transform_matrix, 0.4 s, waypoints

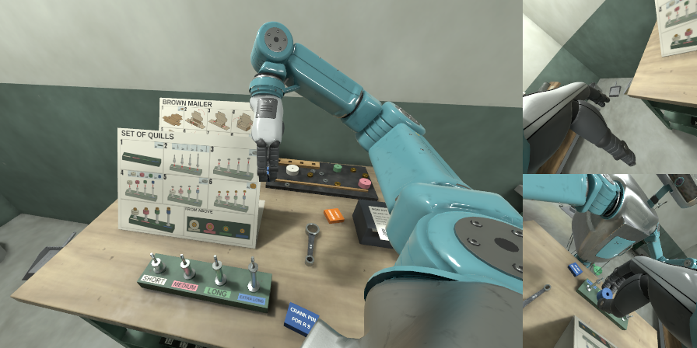R 370 -303 1081, 1 -1 -100, -58 82 -1, 17, tips 16 31 124, 24 62 125, 7 63 125. L 516 236 1000, 0 0 -100, -100 0 0, 96, tips 15 12 123, 21 -106 124, 4 -106 125. Base. Head -46 36. Camera 158 -63 1308, 56 -58 -59, -72 -70 0
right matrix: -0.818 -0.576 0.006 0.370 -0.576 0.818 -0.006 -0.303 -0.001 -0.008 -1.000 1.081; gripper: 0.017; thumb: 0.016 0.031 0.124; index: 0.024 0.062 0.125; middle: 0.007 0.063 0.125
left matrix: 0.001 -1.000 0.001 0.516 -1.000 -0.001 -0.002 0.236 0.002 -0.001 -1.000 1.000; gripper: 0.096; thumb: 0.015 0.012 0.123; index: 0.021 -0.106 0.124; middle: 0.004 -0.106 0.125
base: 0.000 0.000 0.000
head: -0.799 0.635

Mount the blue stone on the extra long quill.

right matrix: -0.432 -0.902 -0.001 0.332 -0.902 0.432 0.003 -0.236 -0.002 0.003 -1.000 1.048; gripper: 0.002; thumb: 0.018 0.045 0.120; index: 0.023 0.055 0.122; middle: 0.006 0.055 0.122
left matrix: 0.000 -1.000 0.000 0.516 -1.000 0.000 -0.001 0.236 0.001 0.000 -1.000 1.001
base: 0.001 0.000 -0.001
head: -0.796 0.635
